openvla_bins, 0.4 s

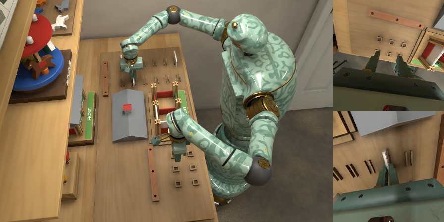R -179 -183 1562, 0 61 79, -99 9 -7, 7. L 40 161 1116, 0 61 80, -11 -79 60, 46. Base. Camera 1193, 0 -60 -80

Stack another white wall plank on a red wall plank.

128 100 90 128 148 154 0 128 128 128 128 128 128 108 128 128 128
